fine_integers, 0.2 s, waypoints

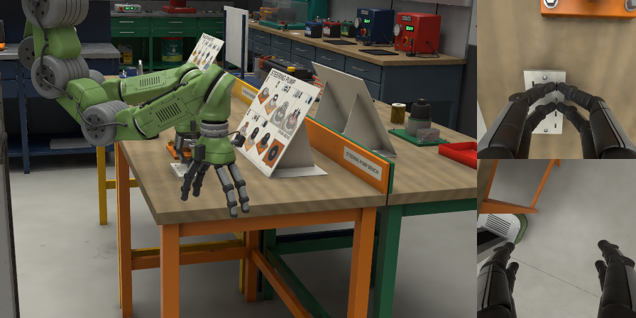R 385 -507 106, 1 0 -100, 52 -86 1, 126, tips 18 -74 147, 18 74 147, -18 74 147, -18 -74 147. L 461 57 29, 0 0 -100, 100 0 0, 0, tips 18 8 147, 18 -8 147, -18 -7 147, -18 7 147. Base. Camera 35 -1794 589, 29 92 -28, 96 -29 2
38465,-50717,10558,30234,8404,145,12610,1842,-7383,14668,1842,7364,14673,-1842,7364,14673,-1842,-7364,14674,46067,5701,2893,22236,22159,-23,6,1842,793,14673,1842,-813,14725,-1842,-744,14690,-1842,720,14689,0,0,0

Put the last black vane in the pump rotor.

38436,-50719,10564,30226,8402,141,12610,1842,-7381,14668,1842,7362,14675,-1842,7362,14675,-1842,-7362,14675,46303,5638,4536,22236,22158,-30,52,1842,593,14574,1842,-313,14525,-1842,-344,14490,-1842,320,14489,3,14,2
